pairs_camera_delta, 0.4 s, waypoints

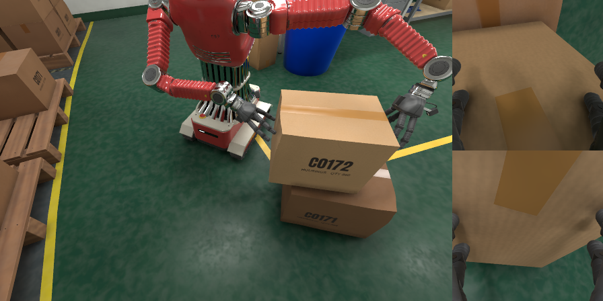R 176 -91 830, 82 56 12, -19 45 -87, 126, tips 18 -76 146, 18 75 146, -18 74 147, -18 -74 147. L 584 -59 756, -31 81 50, -19 47 -86, 126, tips 18 74 146, 18 -74 146, -18 -73 147, -18 72 147. Camera 1092, -4 -64 -77

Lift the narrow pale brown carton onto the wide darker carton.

R: position x=-6 y=-2 z=+2 rotation rx=-0.5 ry=-0.5 rz=-0.1 grip=-30 thumb thumb_x=+4 thumb_y=+15 thumb_z=+4 index index_x=+0 index_y=-24 index_z=+6 middle middle_x=+0 middle_y=+0 middle_z=+0 ring ring_x=+0 ring_y=+0 ring_z=+0 | L: position x=+9 y=+6 z=+3 rotation rx=+0.8 ry=-0.9 rz=+0.9 thumb thumb_x=+0 thumb_y=+0 thumb_z=+0 index index_x=+0 index_y=+0 index_z=+0 middle middle_x=+0 middle_y=-8 middle_z=-2 ring ring_x=+0 ring_y=+0 ring_z=+1
